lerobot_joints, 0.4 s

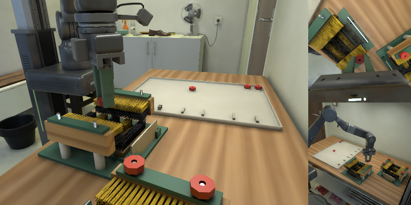R joints 42 53 61 0 67 -91, 480 -467 154, 0 0 -100, 76 -65 0, 27. Torso joints 434. Base. Camera 693 -799 301, -30 88 -38, 95 32 -1
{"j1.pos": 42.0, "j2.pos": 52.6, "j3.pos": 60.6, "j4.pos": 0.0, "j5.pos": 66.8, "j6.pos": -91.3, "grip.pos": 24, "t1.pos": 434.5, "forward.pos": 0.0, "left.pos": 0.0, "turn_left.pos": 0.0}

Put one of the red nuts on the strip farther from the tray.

{"j1.pos": 44.6, "j2.pos": 55.3, "j3.pos": 56.5, "j4.pos": 0.2, "j5.pos": 68.2, "j6.pos": -98.4, "grip.pos": 14, "t1.pos": 434.5, "forward.pos": 0.0, "left.pos": 0.0, "turn_left.pos": 0.0}
